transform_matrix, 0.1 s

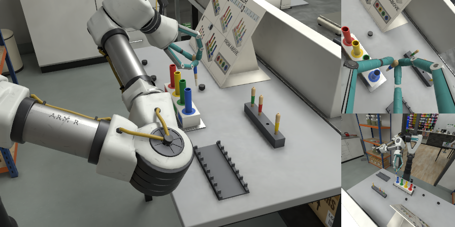R 633 -135 224, 69 7 -72, 10 -99 0, 7, tips 0 -16 200, 6 2 199, -6 3 199. Base. Camera 41 -855 679, 47 68 -56, 80 -60 -6
matrix: 0.713 0.103 0.693 0.633 0.076 -0.995 0.069 -0.135 0.697 0.003 -0.717 0.224; gripper: 0.007; thumb: 0.000 -0.016 0.200; index: 0.006 0.002 0.199; middle: -0.006 0.003 0.199
base: 0.000 0.000 0.000

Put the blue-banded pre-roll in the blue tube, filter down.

matrix: 0.715 0.123 0.688 0.619 0.091 -0.992 0.083 -0.117 0.693 0.003 -0.721 0.222; gripper: 0.000; thumb: 0.000 -0.011 0.198; index: 0.004 -0.001 0.198; middle: -0.002 -0.003 0.197
